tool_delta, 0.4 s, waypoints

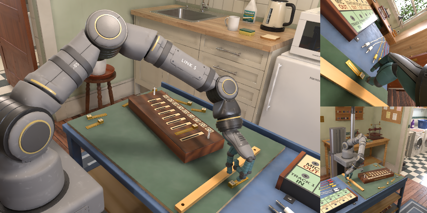R 213 481 516, -14 98 -10, 56 -1 -83, 9, tips 12 24 104, 13 54 105, 6 37 62. Base. Camera 540, 2 49 87, 100 -5 0

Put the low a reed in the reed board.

R507497531501500500500t500500500i500501500m500500500 B500500500
